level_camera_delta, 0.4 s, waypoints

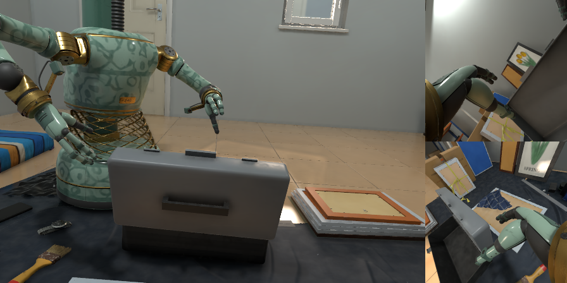R -257 175 613, 60 59 54, 38 39 -84, 81, tips 13 -10 103, 18 88 105, 3 90 105. L 21 140 779, 26 68 -68, 2 71 71, 75, tips 13 4 105, 18 -83 105, 3 -82 105. Camera 520, 2 25 97, 100 -6 0

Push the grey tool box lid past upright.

R469457499500500500500t500500500i500501500m500500500 L500500500500500500501i500500500m500500499
